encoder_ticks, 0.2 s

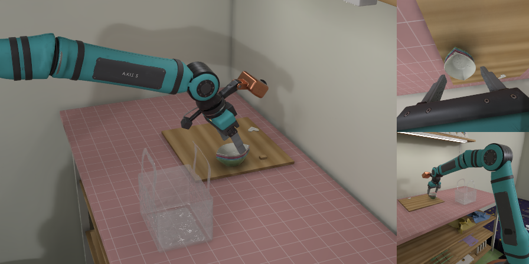R joints 13 16 92 4 45 -8, 888 -176 77, 46 -6 -89, 12 99 0, 80. Camera 53 -1253 790, 50 74 -45, 83 -56 0
2192,2226,3092,2090,2563,1958,80

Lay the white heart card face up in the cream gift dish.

2194,2249,3039,2151,2634,1813,77
